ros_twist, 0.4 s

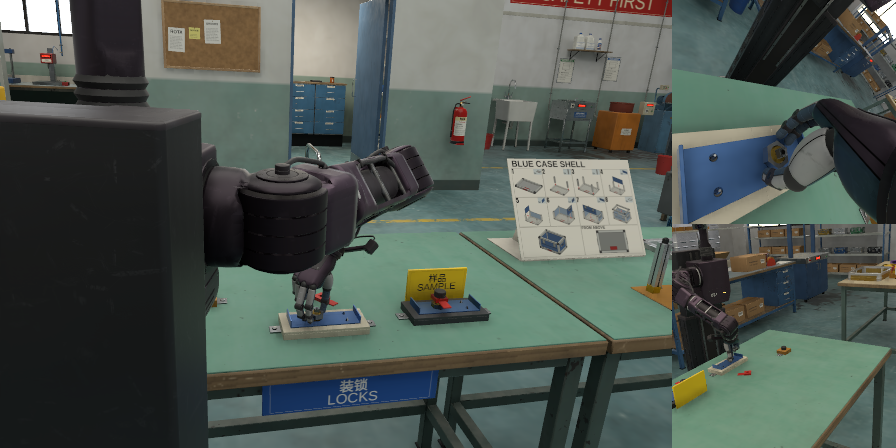R 467 -185 35, -1 1 -100, -84 54 1, 37, tips 13 14 104, 20 64 105, 6 64 105, -9 34 56, -18 33 50. Base. Camera -447 -227 504, 95 1 -30, 3 -100 5

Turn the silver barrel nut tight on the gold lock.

twist: {linear: {x: 0.001, y: -0.004, z: 0.003}, angular: {x: -0.01, y: -0.01, z: 0.12}}
gripper: {position: 0.037}
thumb: {thumb_x: 0.000, thumb_y: 0.000, thumb_z: 0.000}
index: {index_x: 0.000, index_y: 0.000, index_z: 0.000}
middle: {middle_x: 0.000, middle_y: 0.000, middle_z: 0.000}
ring: {ring_x: 0.000, ring_y: 0.000, ring_z: 0.000}
little: {little_x: 0.000, little_y: 0.000, little_z: 0.000}
cmd_vel: {linear: {x: 0.000, y: 0.000}, angular: {z: 0.000}}
